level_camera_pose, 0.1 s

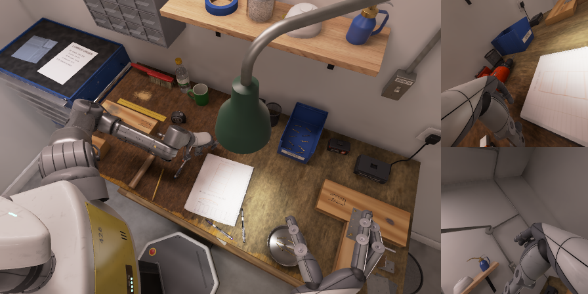R 163 439 89, 12 14 98, 94 -33 -7, 104, tips 9 -10 133, 25 112 135, 7 113 135, -11 113 131. L -112 1019 532, 0 100 0, -88 0 -47, 27, tips 15 -21 122, 17 -81 123, 7 -47 80, -11 -43 71. Camera 1055, -4 88 48, 100 5 0
R541610272512514598594467493104t500500500i500500500m500500500r500500500 L472755383500600500412500453027t500500500i500500500m500500500r500500500

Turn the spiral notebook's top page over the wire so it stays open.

L472756383
